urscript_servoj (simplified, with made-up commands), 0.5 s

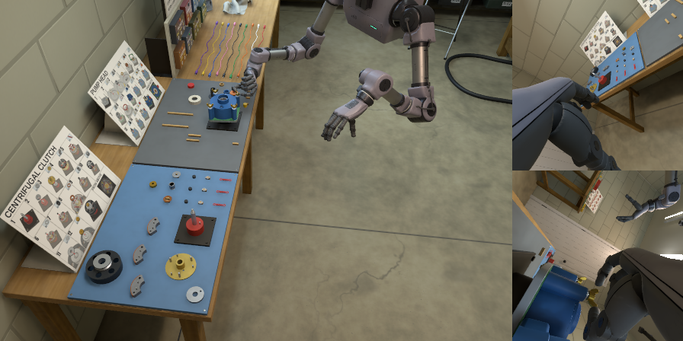R joints 10 11 94 98 -45 -158, 624 -158 129, 98 18 0, -17 96 21, 19, tips 16 22 108, 23 70 110, 5 44 71, -11 41 63, -27 38 57. L joints 12 34 126 25 -82 1, 523 386 225, 26 20 -94, -95 24 -21, 96, tips 15 12 123, 26 -105 124, 5 -106 125, -16 -106 122, -40 -102 103. Torso joints 554. Base. Camera 1410 1224 1213, -38 -60 -70, -84 54 0
right: servoj([0.1778, 0.1969, 1.6336, 1.7176, -0.7925, -2.7606])
right: rq_move(204)
right: set_thumb([0.016, 0.022, 0.108])
right: set_index([0.023, 0.070, 0.110])
right: set_middle([0.005, 0.044, 0.071])
right: set_ring([-0.011, 0.041, 0.063])
right: set_little([-0.027, 0.038, 0.057])
left: servoj([0.2014, 0.5982, 2.2006, 0.4389, -1.4322, 0.0242])
left: rq_move(0)
left: set_thumb([0.015, 0.012, 0.123])
left: set_index([0.026, -0.105, 0.124])
left: set_middle([0.005, -0.106, 0.125])
left: set_ring([-0.016, -0.106, 0.122])
left: set_little([-0.040, -0.102, 0.103])
set_torso([0.554])
set_base([0.000, 0.000, 0.0000])

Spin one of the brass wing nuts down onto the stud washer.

right: servoj([0.1811, 0.1944, 1.6857, 1.6610, -0.7868, -2.6837])
right: rq_move(206)
right: set_thumb([0.016, 0.023, 0.108])
right: set_middle([0.005, 0.043, 0.073])
right: set_ring([-0.012, 0.040, 0.065])
right: set_little([-0.028, 0.037, 0.058])
left: servoj([0.2019, 0.5973, 2.2002, 0.4386, -1.4324, 0.0236])
